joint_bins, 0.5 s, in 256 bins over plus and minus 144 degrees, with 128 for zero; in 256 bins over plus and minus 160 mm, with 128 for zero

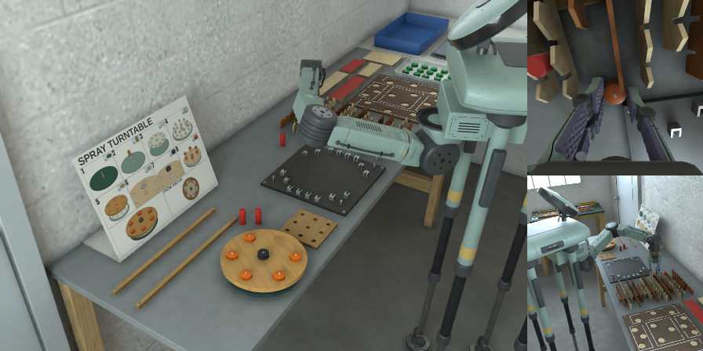R joints -20 106 85 108 -107 -90 36, 606 -273 27, 0 0 -100, -83 56 0, 28. Torso joints 604. Base. Camera 500 1400 992, 13 -82 -56, -99 -15 -1

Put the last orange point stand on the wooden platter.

121 132 121 129 122 124 128 0 129 128 128 128
